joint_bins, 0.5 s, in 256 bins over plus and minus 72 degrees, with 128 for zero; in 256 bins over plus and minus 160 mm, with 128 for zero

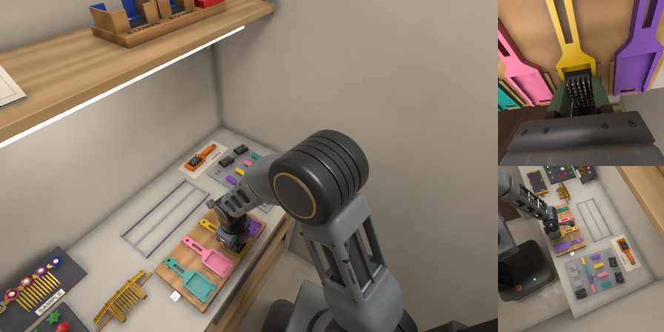R joints 21 27 124 0 28 -13, 403 -130 50, 0 0 -100, -14 -99 0, 35. Torso joints 493. Base. Camera 210 162 759, 30 -61 -73, -89 -45 1

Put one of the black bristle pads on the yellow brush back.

127 130 124 127 129 129 0 128 128 128 128
